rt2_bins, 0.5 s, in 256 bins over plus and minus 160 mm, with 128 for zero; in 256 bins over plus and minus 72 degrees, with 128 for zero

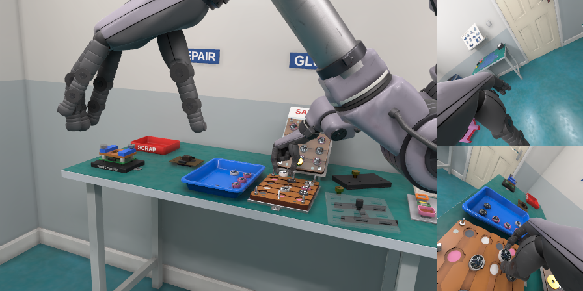R 334 -457 67, 0 -1 -100, 85 -53 1, 12, tips 15 27 124, 22 63 125, 5 44 63, -12 42 56, -28 39 52. L 579 258 347, 0 0 -100, -100 0 0, 96, tips 15 12 123, 26 -105 124, 5 -106 125, -16 -106 122, -40 -102 103. Base. Camera 475 636 421, 6 -97 -25, -100 -7 4

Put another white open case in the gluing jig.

0 118 133 114 128 128 128 255 128 128 128 128 128 128 128 129 127 128 129 127 128 129 127 128 128 128 128 128 128 0 128 128 128 128 128 128 128 128 128 128 128 128 128 128 128 128 128 128
